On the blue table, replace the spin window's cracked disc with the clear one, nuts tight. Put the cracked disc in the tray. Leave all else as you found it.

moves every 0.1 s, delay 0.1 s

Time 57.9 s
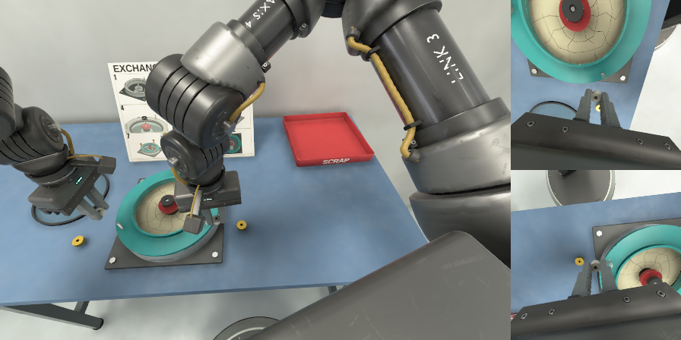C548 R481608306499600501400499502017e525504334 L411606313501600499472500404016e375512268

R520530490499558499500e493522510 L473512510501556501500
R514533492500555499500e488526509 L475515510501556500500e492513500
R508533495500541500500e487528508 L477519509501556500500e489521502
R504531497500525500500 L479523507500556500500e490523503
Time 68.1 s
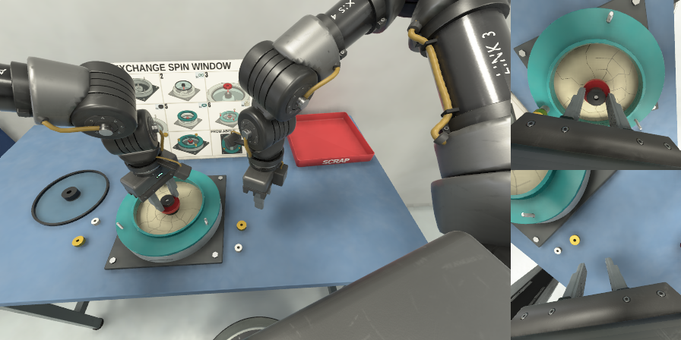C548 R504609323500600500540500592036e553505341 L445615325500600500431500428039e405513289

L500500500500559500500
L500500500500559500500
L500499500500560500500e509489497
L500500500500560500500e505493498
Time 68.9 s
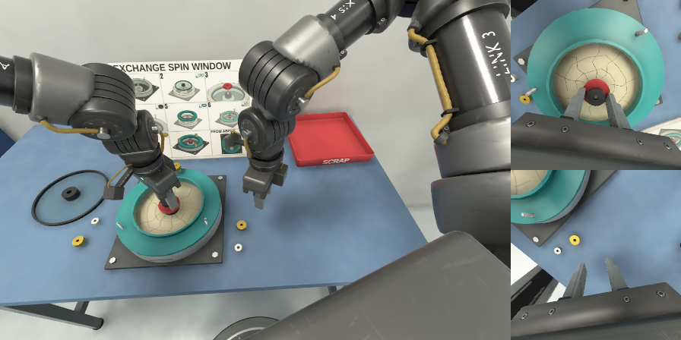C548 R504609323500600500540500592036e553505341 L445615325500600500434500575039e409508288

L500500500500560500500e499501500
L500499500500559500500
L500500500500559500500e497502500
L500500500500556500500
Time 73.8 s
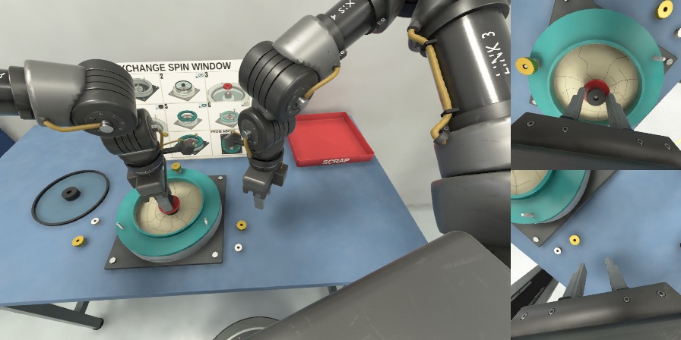C548 R504609323500600500540500592036e553505341 L445615325500600500509500400039e401519290

L500500500500561500500
L500500499500560500500
L500499500500560500500e507488497
L500499500500560500500
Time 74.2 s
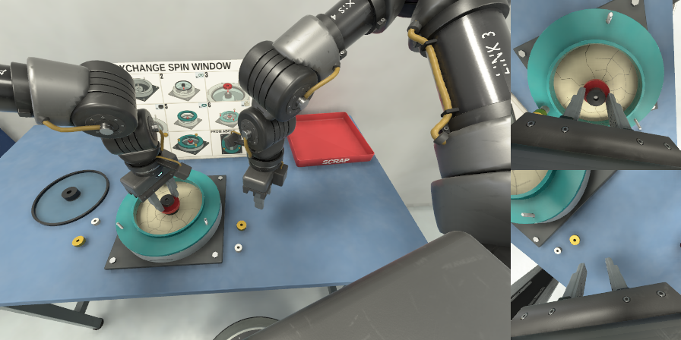C548 R504609323500600500540500592036e553505341 L445615325500600500432499427039e404514289

L500500500500560500500
L501500500500560499500e509489498
L500500500500559499500
L500499500501559500500
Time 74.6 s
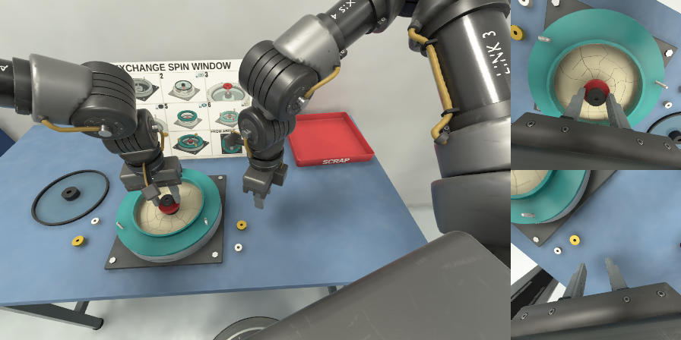C548 R504609323500600500540500592036e553505341 L445615325500600499400500502039e408509288

L500500499501560500500e503496499
L500499500500560500500
L500500500500560500500e499501500
L500500500500559500500
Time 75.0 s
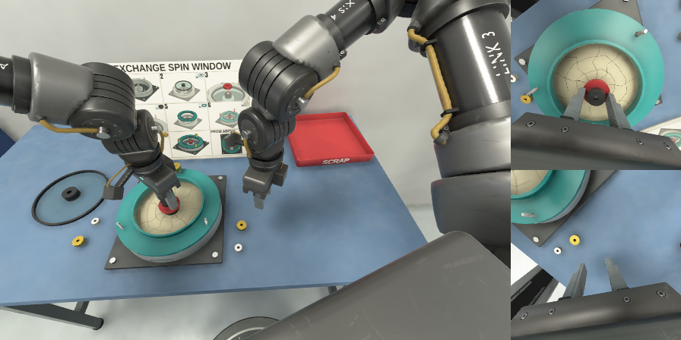C548 R504609323500600500540500592036e553505341 L445614325499600500434500576039e409508288

L500500500500560500500e499500500
L499500500500556500500e498502500
L500500500500536500500
L500500499500515500500
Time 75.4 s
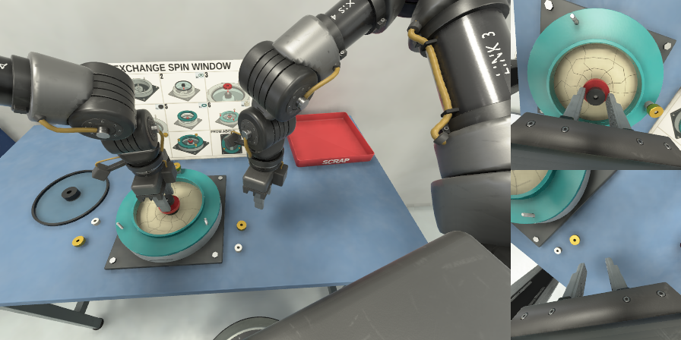C548 R504609323500600500540500592036e553505341 L445614325500600500501500600039e409508288

hold
L500500500500500500461
hold
hold
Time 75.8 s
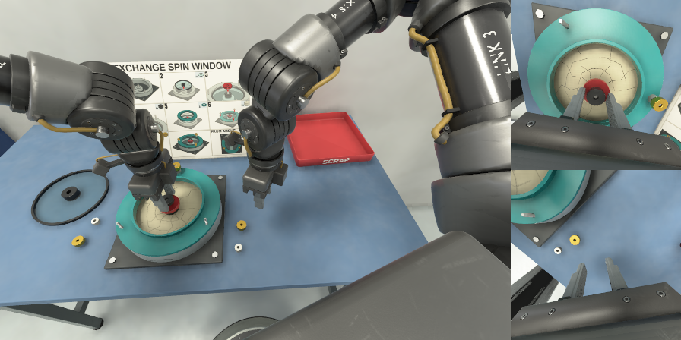C548 R504609323500600500540500592036e553505341 L445614325500600500503500600032e409508288

hold
L500500500500496500500
L500500500500477500500
L500500500500455500500
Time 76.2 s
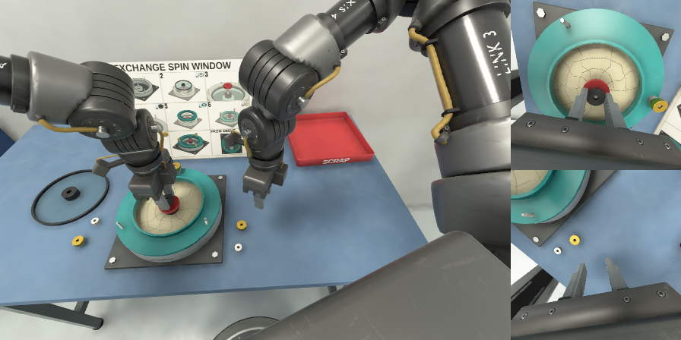C548 R504609323500600500540500592036e553505341 L445614325500600500492500600030e408508288

L500500500500443500500
L500500500500440500500
L500500500500441500500
L500500500500441500500e492510502
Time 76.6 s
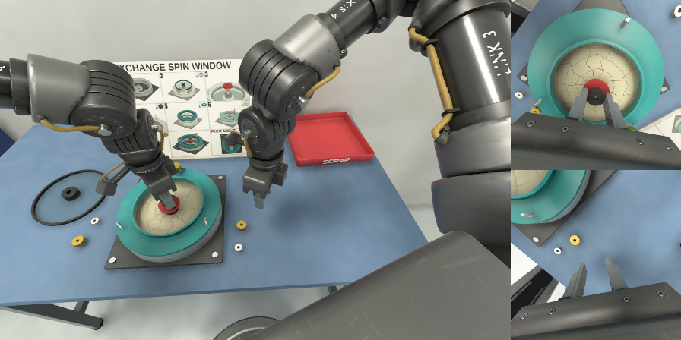C548 R504609323500600500540500592036e553505341 L445614325499600500422500562030e404513289

L500500500500440500500
L500500500500440500500
L500500500500440500500e493511502
L500500500500441500500
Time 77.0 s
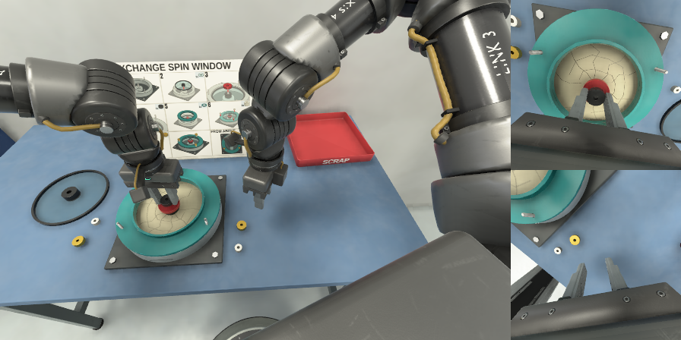C548 R504609323500600500540500592036e553505341 L445614325500600500401500484030e402518290

L500500500500440500500
L500500500500441500500e495509501
L500500500500440500500
L500500500500440500500
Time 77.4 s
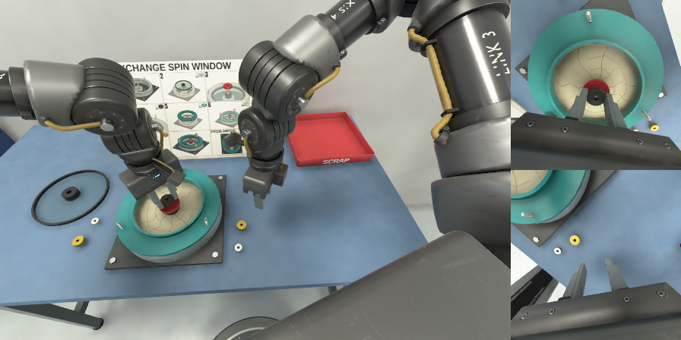C548 R504609323500600500540500592036e553505341 L445614325500600500446500416030e400522290

L500500500500440500500e498504501
L500500500500440500500e501498500
L500500500500440500500
L500500500500441500500e500501500
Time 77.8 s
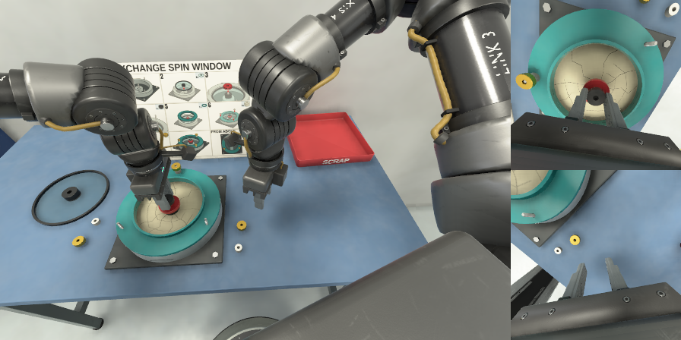C548 R504609323500600500540500592036e553505341 L445614325500600500526500404030e399523291

L500500500500440500500e501498500
L500500500500441500500
L500500500500440500500e500500500
L500500500500443500500e501497499
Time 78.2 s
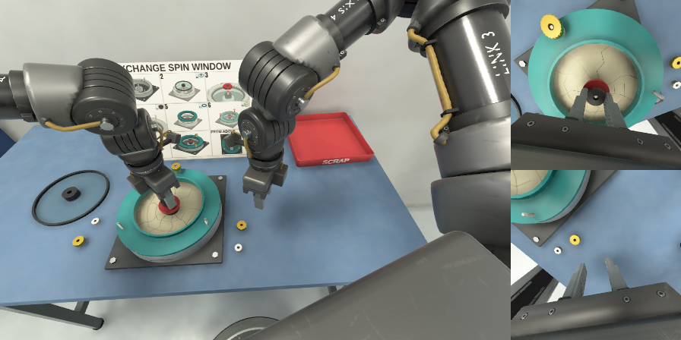C548 R504609323500600500540500592036e553505341 L445614325500600500589500455030e398524291

L500500500500463500500
L500500500500485500500
hold
hold
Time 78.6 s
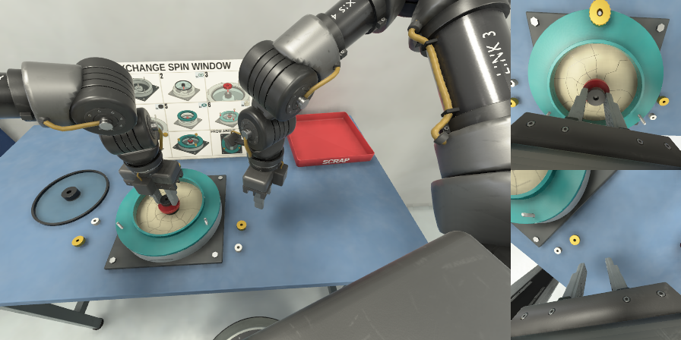C548 R504609323500600500540500592036e553505341 L445614325500600500599500487030e399523290

L500500500500500500510
L500500500500500500509
hold
hold
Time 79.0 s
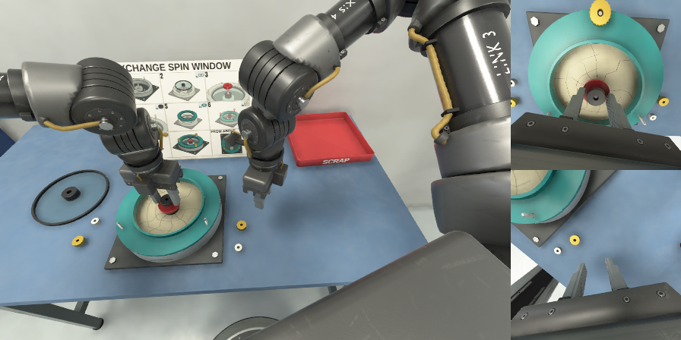C548 R504609323500600500540500592036e553505341 L445614325500600500599500487039e399523290

L500500500500504500500
L500500500500524500500
L500500500500545500500e504491499
L500500500500557500500
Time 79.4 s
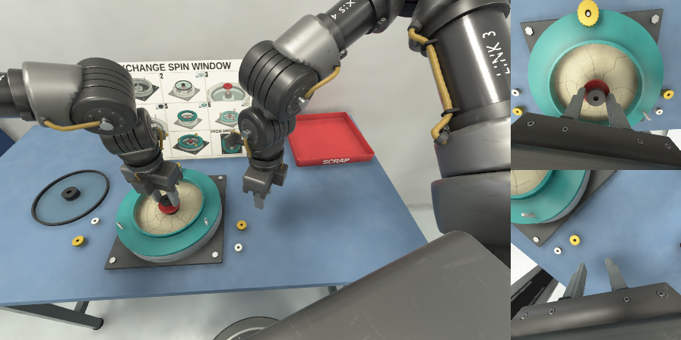C548 R504609323500600500540500592036e553505341 L445614325500600500590500457039e399522290

L501499500500559500500
L500499500500560500500e506487497
L500500499500559500500
L500500499500560500500
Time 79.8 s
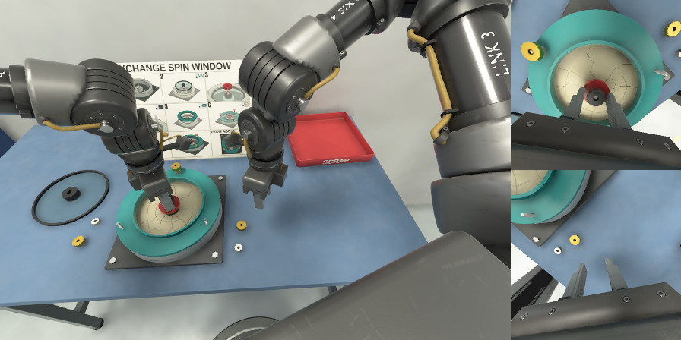C548 R504609323500600500540500592036e553505341 L445614325500600500528500404039e402517290

L500500500500559500500
L500499500500560500500e507487497
L500500500500560500500
L500500499500560500500
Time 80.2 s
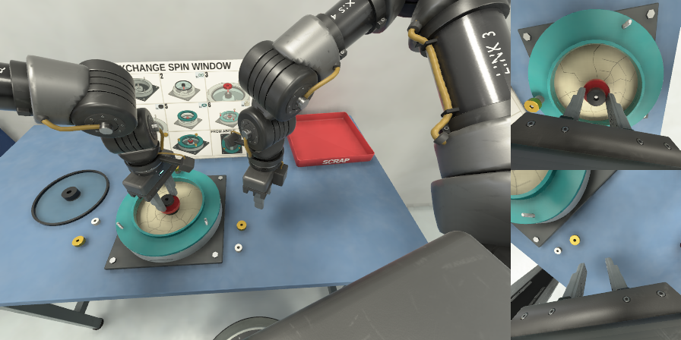C548 R504609323500600500540500592036e553505341 L445614325500600499448499414039e405513289

L500500500500560500500e508488497
L500499500500560499500
L500499500500560499500
L500500500500559500500
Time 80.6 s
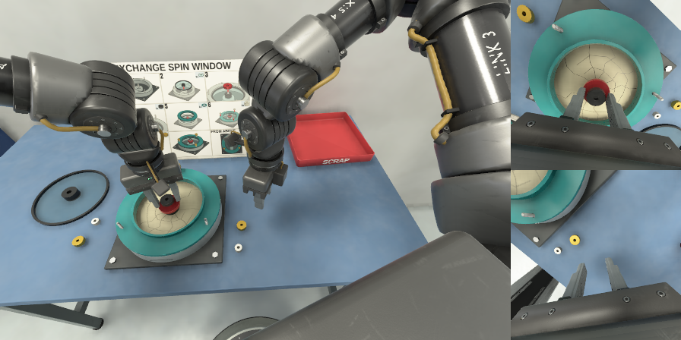C548 R504609323500600500540500592036e553505341 L445614325500600499402500482039e408509288

L500500500501559500500e503496499
L500500500501559500500
L499500500500560500500e497502500
L500500500500559500500
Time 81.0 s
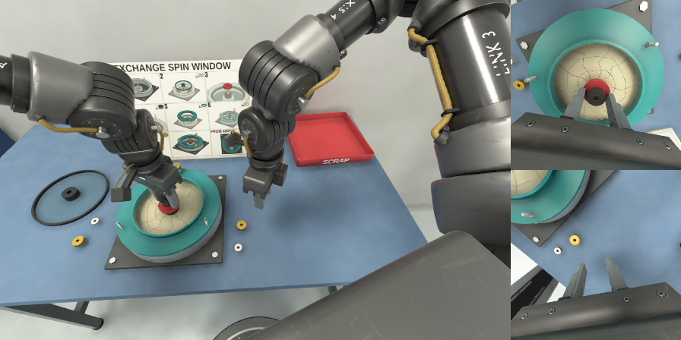C548 R504609323500600500540500592036e553505341 L445614325499600500420499561039e409507288

L500500500500560499500e497502500
L500500500500560500500
L500500500500560500500e499501500
L500500499500560500500e499501500
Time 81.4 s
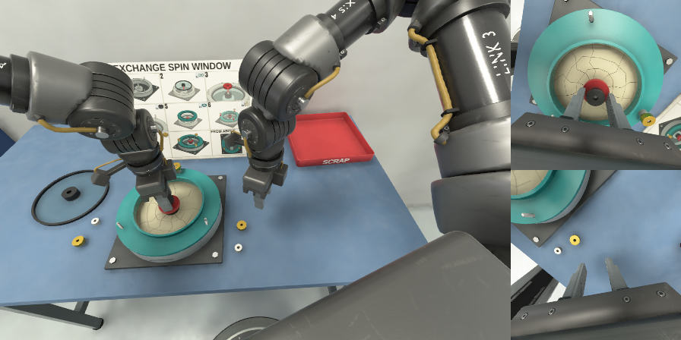C548 R504609323500600500540500592036e553505341 L445614325500600500492500600039e409507288

L500499500500559500500
L500500500500559500500e500500500
L501500500500556500500
L500500500500536500500
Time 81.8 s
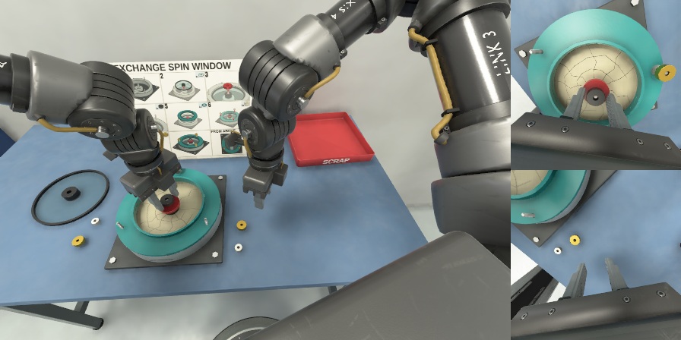C548 R504609323500600500540500592036e553505341 L445614325500600500567500574039e409507288

L500499500500516500500
hold
L500500500500500500461
hold
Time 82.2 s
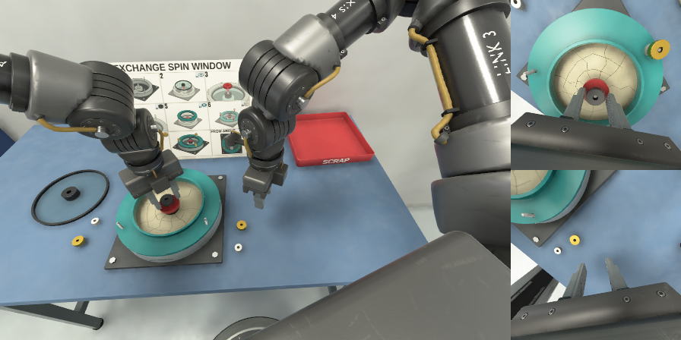C548 R504609323500600500540500592036e553505341 L445614325500600500577500564039e410507287

hold
hold
L500500500500496500500
L500500500500476500500
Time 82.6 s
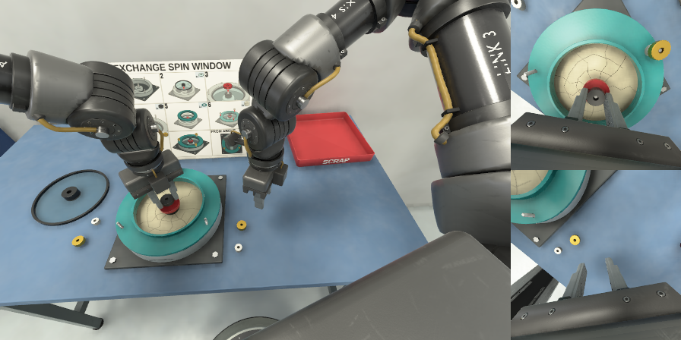C548 R504609323500600500540500592036e553505341 L445614325500600500576500565030e410507287

L500500500500455500500
L500500500500443500500
L500500500500440500500
L500500500500440500500
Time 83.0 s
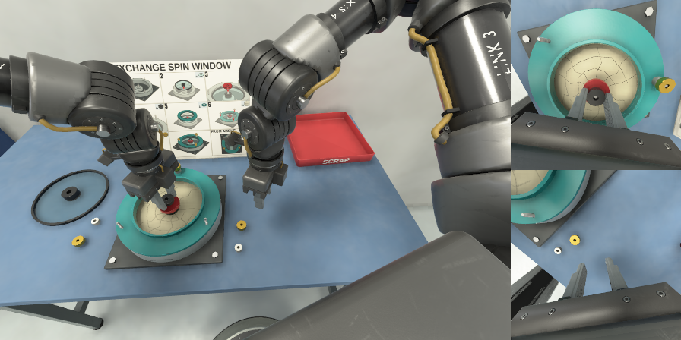C548 R504609323500600500540500592036e553505341 L445614325500600500516500599030e406511288

L500500500500440500500
L500500500500440500500e494509502
L500500500500440500500
L500500500500440500500
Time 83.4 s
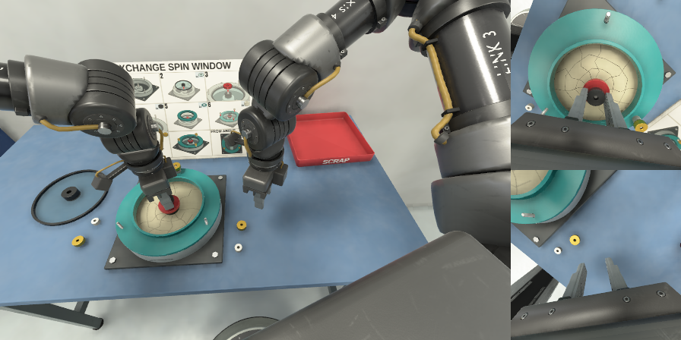C548 R504609323500600500540500592036e553505341 L445614325500600500436500577030e403515289

L500500500500441500500
L500500500500440500500
L500500500500440500500e496509502
L500500500500441500500
